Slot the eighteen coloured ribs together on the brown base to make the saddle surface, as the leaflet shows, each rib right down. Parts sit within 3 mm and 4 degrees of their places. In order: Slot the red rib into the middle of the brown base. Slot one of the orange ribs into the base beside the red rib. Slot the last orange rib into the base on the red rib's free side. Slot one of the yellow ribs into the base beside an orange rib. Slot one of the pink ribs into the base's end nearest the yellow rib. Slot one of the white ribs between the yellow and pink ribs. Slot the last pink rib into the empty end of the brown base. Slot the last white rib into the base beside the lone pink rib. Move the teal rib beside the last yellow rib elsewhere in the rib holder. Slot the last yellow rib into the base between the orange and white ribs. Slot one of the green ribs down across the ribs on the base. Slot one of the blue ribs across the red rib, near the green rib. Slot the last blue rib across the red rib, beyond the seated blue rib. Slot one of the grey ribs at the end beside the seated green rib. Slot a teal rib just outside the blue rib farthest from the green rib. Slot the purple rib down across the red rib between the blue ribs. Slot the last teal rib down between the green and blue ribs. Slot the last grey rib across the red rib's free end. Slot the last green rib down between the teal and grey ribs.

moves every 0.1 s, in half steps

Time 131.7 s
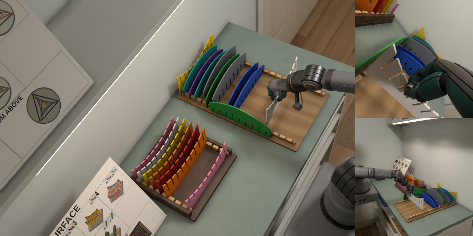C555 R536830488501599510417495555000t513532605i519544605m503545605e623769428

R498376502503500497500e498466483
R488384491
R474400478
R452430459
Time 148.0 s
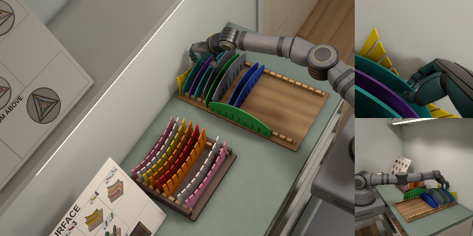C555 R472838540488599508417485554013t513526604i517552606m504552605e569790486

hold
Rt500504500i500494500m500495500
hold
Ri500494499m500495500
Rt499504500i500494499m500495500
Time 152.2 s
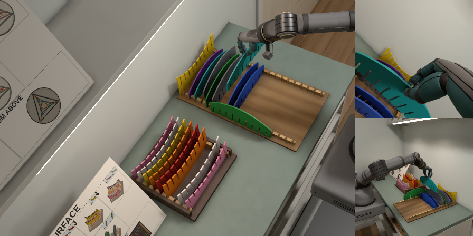C555 R515800512490599507418488556000t513532604i518544605m503545605e620760485

R558512460497502495500e557500476
R543520471497500497500e541504482
R529524480e529508490
R517520489
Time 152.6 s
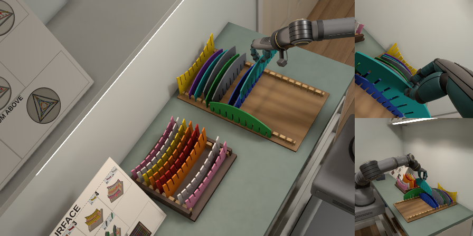C555 R524803506492599506418490556000t513532604i518544605m503545605e629760482

hold
hold
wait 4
R498500502
hold
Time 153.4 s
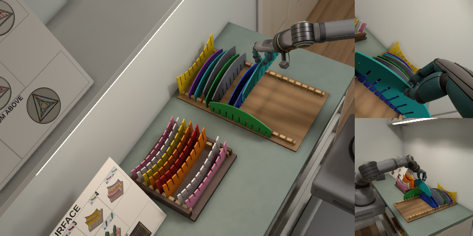C555 R525805505492600506418490556000t513532604i518544605m503545605e630761481

hold
hold
R498504500503498497500
R496512499503496495500
R496524499503494495500t502508498
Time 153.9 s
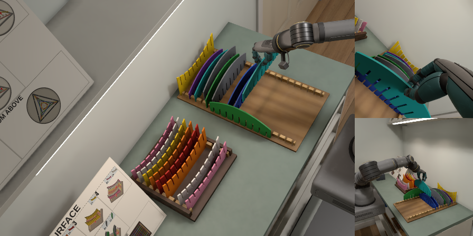C555 R525806505493600507417491555000t513532604i518544605m503545605e629760482

R496538501503496495500
R498552502
R498562502
R498568500e495520513
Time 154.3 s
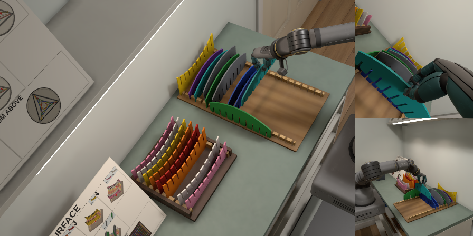C555 R524814505496600508416492554000t514532604i518544605m503544604e628761483

R498570500
R500570500
R500570500
R500560498
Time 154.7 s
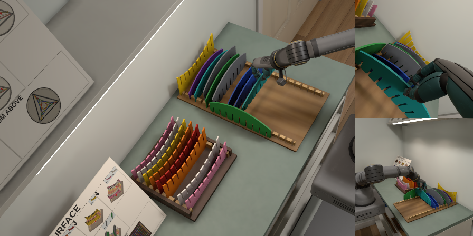C555 R524826505496600508416492553000t514532604i518544605m503544604e626765485

R500548500
R500528500
Rt501509497
hold
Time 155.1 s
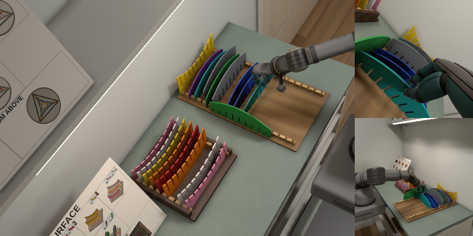C555 R524833505495600508416492553000t514532604i518544605m503544604e626767487

hold
R500500502500498498500
R497502505495494493500
R494504509490490488500
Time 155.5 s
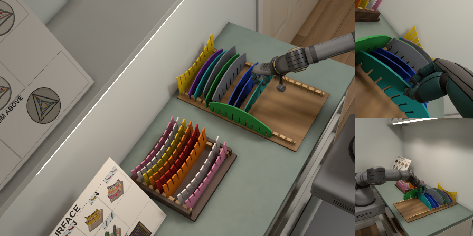C555 R524833505497600507415493552000t514532604i518544605m503544604e625767487

R494506507
R497508503495496493500
R500510500498498498500
R500510500
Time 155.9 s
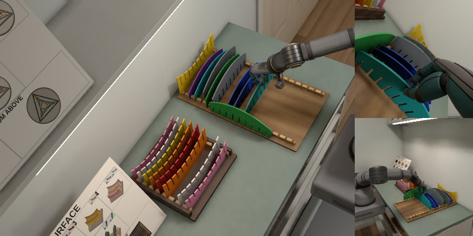C555 R524834506502600504413500549000t514532604i518544605m503544604e623766487

R500512500
R500516500
R500498500
Rt500509497i499494498
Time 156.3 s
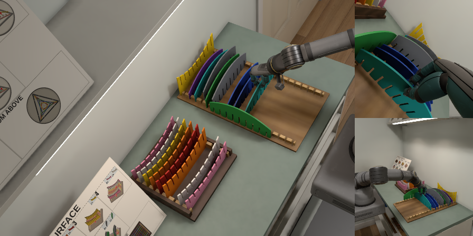C555 R524836506501600504413500549000t514532604i518544605m503544604e622767488

hold
hold
hold
hold
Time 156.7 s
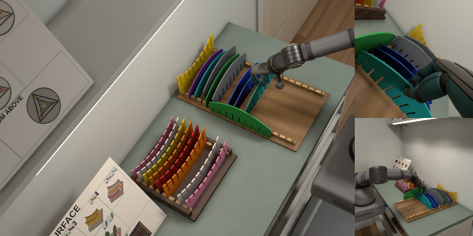C555 R524835506502600504413500549000t514532604i517544605m503544604e623766487

R500492502
R500486502
hold
hold
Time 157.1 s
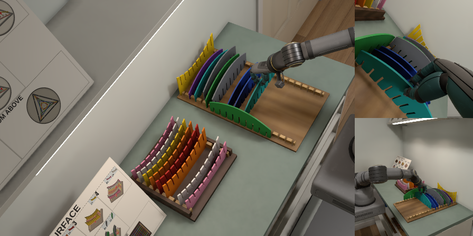C555 R524833506501600504413500549000t514532604i517544605m503544604e623766487

R498498500
Rt499509497
hold
R500500500
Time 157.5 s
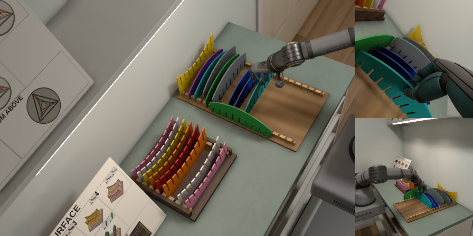C555 R524833506501600504413500549000t513532604i517544605m503544604e623765487

R500504500500498502500
R500508500497498505500
R500512500497498505500
R500512500
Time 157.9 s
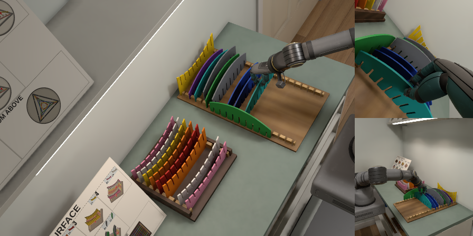C555 R524834506499600502413498548000t513532604i517544605m503544604e624767487

R500512500
R500512500
R500512500
R500512500
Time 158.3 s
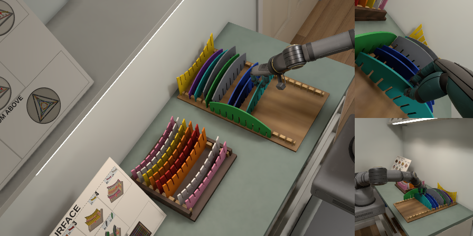C555 R524837506499600502412498548000t513532604i517544605m503544604e624768488

R498514500
R500514502
R500514502
R500498500
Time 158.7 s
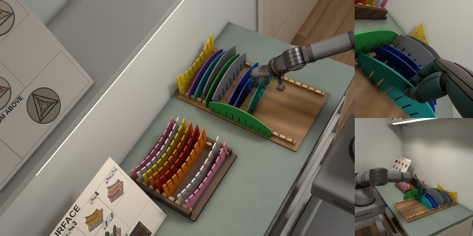C555 R524838506499600502412498548000t513532604i517544605m503544604e623768488

hold
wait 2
R500500502
hold
R500498502
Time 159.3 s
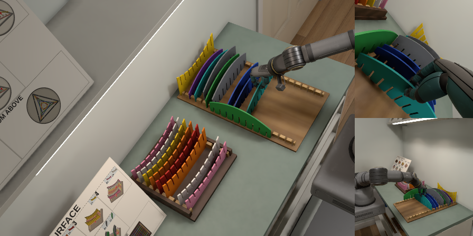C555 R524838506499600502412498548000t513532604i517544605m503544604e623768488

R500490500
R500484500
R500480500
R500480500
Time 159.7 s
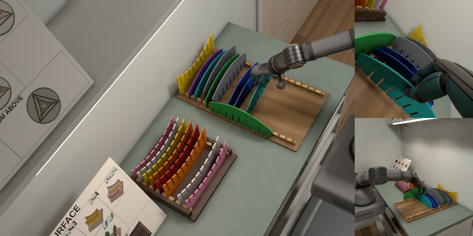C555 R524835506499600502412498548000t513532604i517544605m503544604e623767487

R500484500
hold
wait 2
R500500502
R500504502495502505500
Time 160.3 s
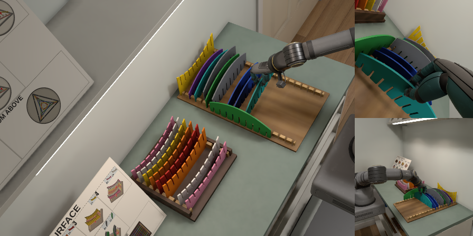C555 R524834506499600502412498548000t513532604i517544605m503544604e624766487

R499510504490504508500
R502512502
R502512502
R500512500
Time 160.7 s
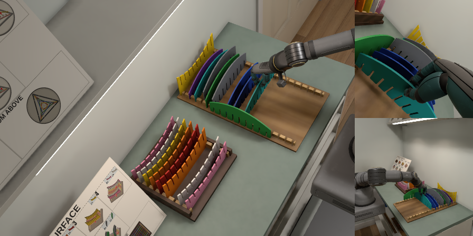C555 R524836506495600498413497550000t513532604i517544605m503544604e625768487

R498512500
R498512500
R500514500
R500514502
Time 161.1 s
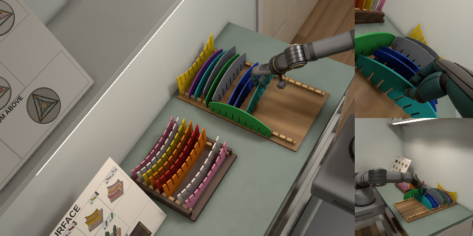C555 R524838506495600498413497550000t513532604i517544605m503544604e625769488

R500514502
R500500500
hold
hold
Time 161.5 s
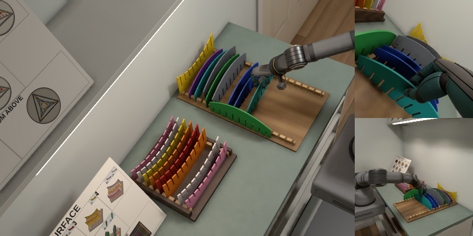C555 R524839506495600498413497550000t512532604i517544605m503544604e625769488

hold
Rt500510496m501498499
hold
hold
R500492502
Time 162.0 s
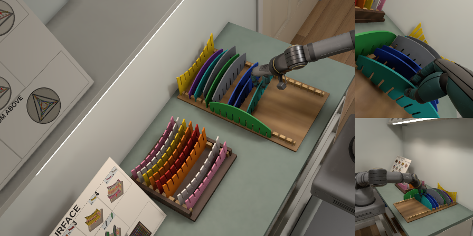C555 R524838506495600498413497550000t512532604i517544605m504544605e625769488

R500484502
R500478500
R500478500
R500484500
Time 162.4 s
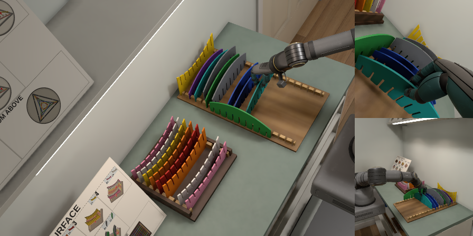C555 R524835506495600498413497550000t512532604i517544605m504544605e625767487

hold
hold
hold
R500500500497504503500
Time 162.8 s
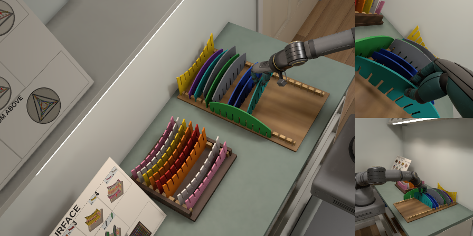C555 R524834506495600498413497550000t512532604i517544605m504545605e625767487

R500500498496508507500
R503502497496510509500t502509497
R503502497498510510500
hold
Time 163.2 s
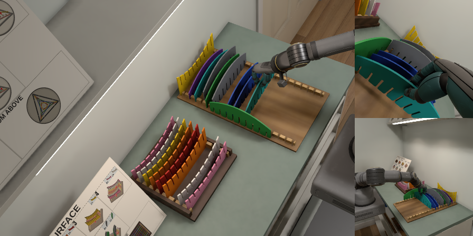C555 R524835506490599496416494554000t513532604i517544605m504545605e627768486

R500500498499504504500
hold
hold
hold
R500500502
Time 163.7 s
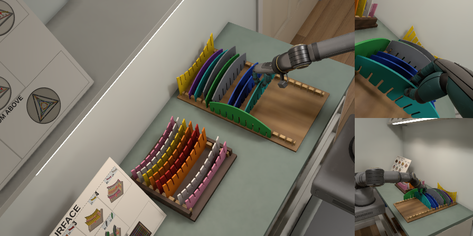C555 R524835505489599496417493556000t513532604i517544605m504545605e628768486

R500502502500498500500
R500504502
R500506502
R500506500
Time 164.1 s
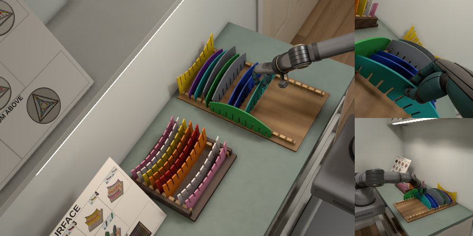C555 R524836506489599496417493555000t513532604i517544605m504545605e628768486

R500508500
R498510500
R498512500
R500514500
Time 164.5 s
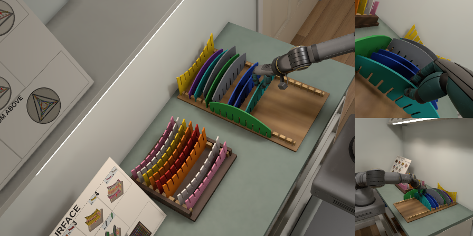C555 R524837505489599496417493555000t513532604i517544605m504545605e627769487

R500514500
R500514502
R498512502
R500512502
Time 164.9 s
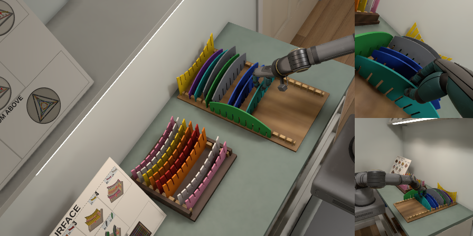C555 R524840506489599496417493555000t513532604i517544605m504545605e627771487

R500508500
hold
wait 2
Rt501505499i500497499m500499500
Rt499500500i500499500m500499500
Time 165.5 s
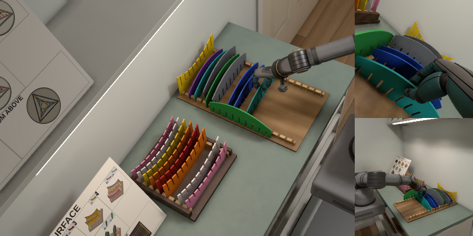C555 R524841505489599496417493555002t513531604i517545605m504545605e627771487

Rt500499500i500501500m500501500
Rt500499500i500502500m500502500
Rt500498500i500503500m500503500
Rt500497500i500503500m500503500
Ri500505500m500504500
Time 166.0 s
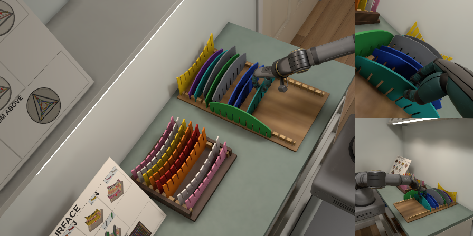C555 R524841505489599496417493555007t512528604i517548605m504548605e627771487

Rm500504500
hold
hold
Ri501501500m499501500
Rt500499500
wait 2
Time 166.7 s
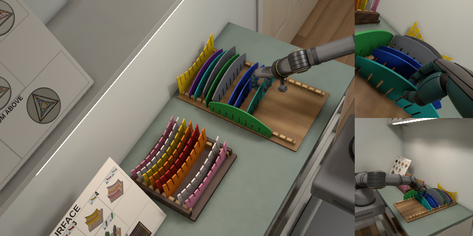C555 R524841505489599496417493555013t512527604i518552605m503552605e627771487

R500484500
R500464500e508484492
R500436500e509472486
R496416501e510464482
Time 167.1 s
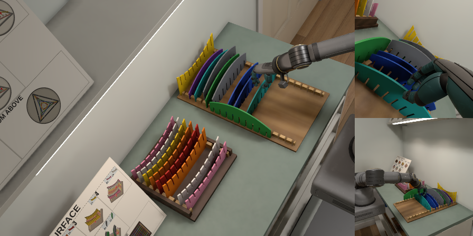C555 R524833505489599496417493555013t512526604i518552605m503552605e628769486

R484406507502500500500e499464485
R470412514503500503500
R448436523505500505500
R425460533509500506500
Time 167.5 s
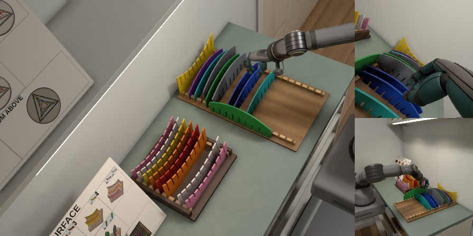C555 R518820508487599498417490555013t512526604i518552605m503552605e626763485

R405482540512502509500
R392494546514502511500e407514531
R385498548516502512500e401524529
R382500550516502512500e398532525
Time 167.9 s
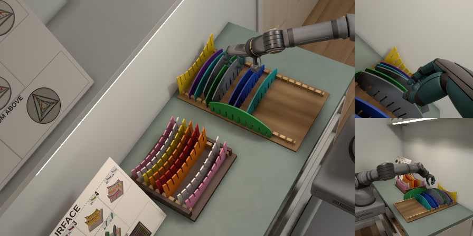C555 R500818516481598506418481555013t512526604i518552605m503552605e610765490

R382502552516502512500e396532516
R384504552516502512500e395536510
R386508551516502512500e395540501
R389518549514500511500e395550495
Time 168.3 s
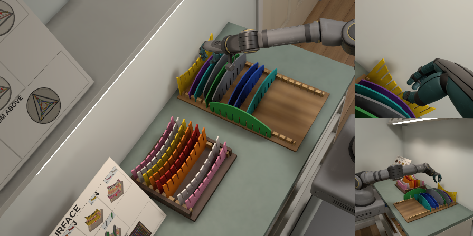C555 R479819525475596514420472553013t512526604i518552605m503552605e592771492

R399540547512500509500
R414560545508500508500
R441564534
R464554523
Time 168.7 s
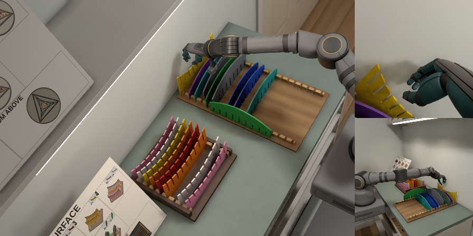C555 R465828532472594518421467552013t512526604i518552605m503552605e576781489

R483534513
hold
hold
hold
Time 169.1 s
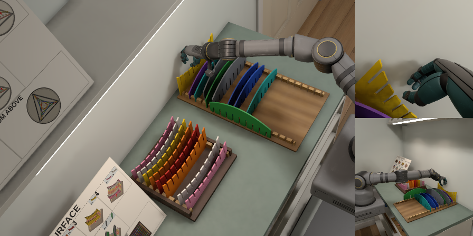C555 R464831533471594518422466552013t512526604i518552605m503552605e572784488

hold
R502514500
R502530502
R502546502
R500550502502502500500
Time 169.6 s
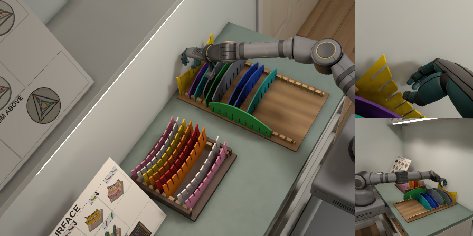C555 R464835533471594519422466552013t512526604i518552605m503552605e572786488

R500544500
R500530500
R502516500500500500500
hold
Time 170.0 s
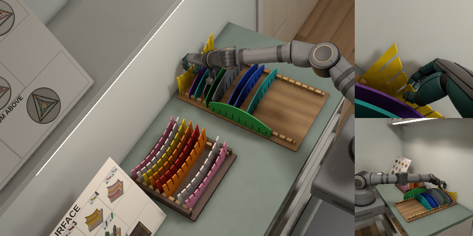C555 R464841533471594519422465552013t512526604i518552605m503552605e571788488

hold
Rt500503500i500497500m500498500
Rt500505500i500495500m500495500
Ri500495500
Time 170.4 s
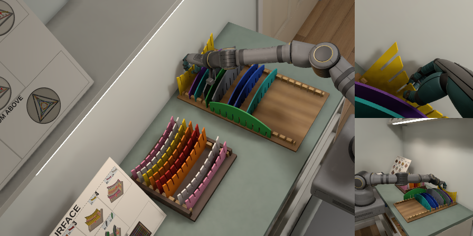C555 R464842533471594519422465552009t512529604i518550605m503550605e571788488

Rt500504500i500494500m500495500
Rt500504500i500494500m500495500
Rt500501500m500495500
R500500500t500503499m500499499
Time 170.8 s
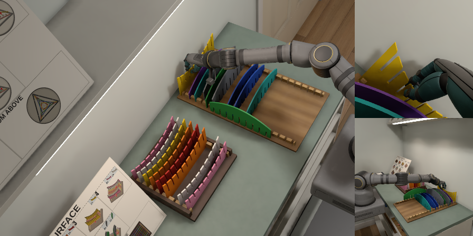C555 R464841533471594519422465552002t512531605i518545606m503545606e571788488

Rt501508497i499495497
Rt502513495i499493496m501498498
Rt502514495i499492496
Rt501512496m500497499
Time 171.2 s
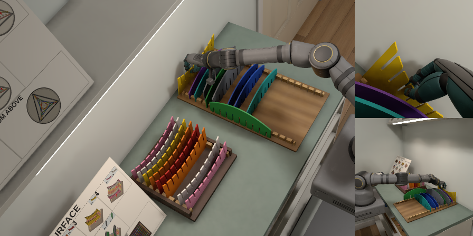C555 R464842533471594519422465552000t513533604i518545605m504546605e571788488

hold
Rt501511496m500496498
hold
hold
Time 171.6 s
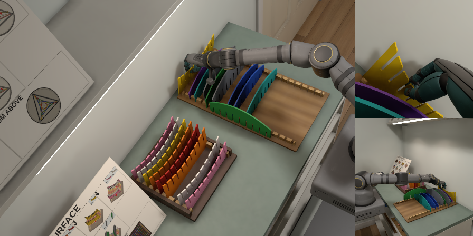C555 R464842533471594519422465552000t513533604i518545605m503545605e571788488

hold
hold
R502498500
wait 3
R500490498505500497500
R500482498510500494500e500494500
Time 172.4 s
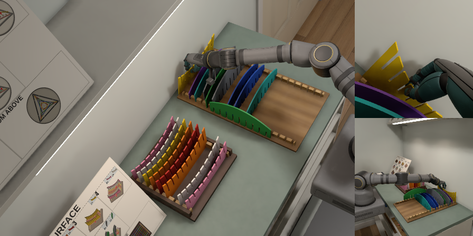C555 R464841533472594521422465552000t513533604i518545605m503545605e571788488

R498466498512500492500
R498454498512500492500
R498426498510500494500
R500402498
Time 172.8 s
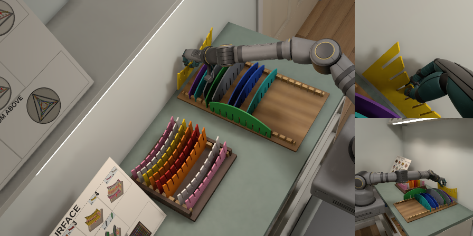C555 R464832533476593527420465549000t513533604i518545605m503545605e571784487

R502382500505500497500
R502374498503500497500e502448492
R505378495501500494500e502454490
R515392489498500491500
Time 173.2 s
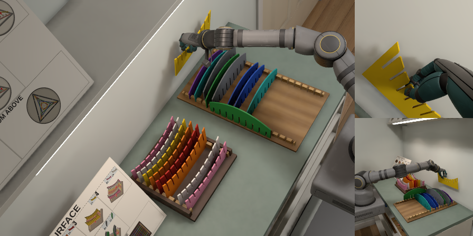C555 R464811533478593528420467549000t513533604i518544605m503545605e572775486

R534420477493502486500
R549448462488502479500
R549474435486504479500
R539490415488504481500e528462496
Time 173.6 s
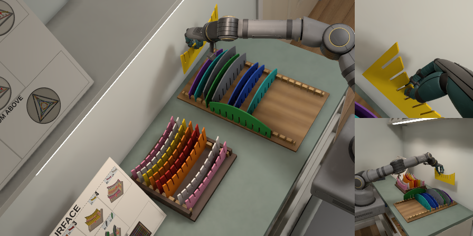C555 R472802525489597522417478552000t513533604i518544605m503545605e576766485

R519500398491502486500e516468491
R502504390e503472488
R487504382e490474481
R481504375e480474477
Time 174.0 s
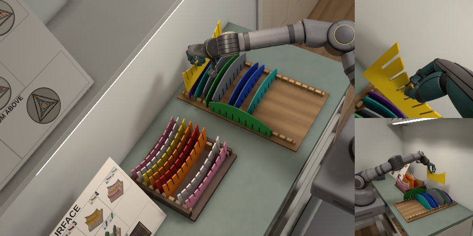C555 R473802505494598520417484553000t513533604i518544605m503545605e578761483

R478502370498502500500e471478473
R476502368e464480469
R476502368e458484466
R476502368e455486461
